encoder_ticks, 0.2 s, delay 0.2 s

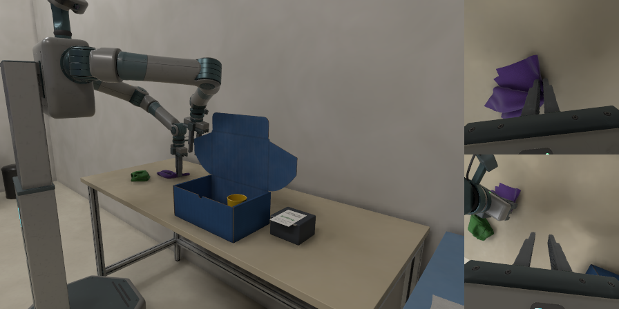R joints 87 37 -110 105 86 -58 50, 571 -133 189, 0 22 -98, 32 -92 -20, 31. L joints 72 14 -113 81 74 -63 -109, 582 51 22, 0 5 -100, -6 -100 -5, 9. Torso joints 880. Base. Camera -223 -1454 528, 60 76 -23, 78 -62 0
3038,2468,798,3248,3028,1386,2613,31,2871,2202,758,2966,2895,1326,811,9,880,0,0,2048

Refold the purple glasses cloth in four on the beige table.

3038,2471,798,3248,3029,1384,2595,31,2869,2203,761,2967,2893,1332,812,7,880,0,0,2048
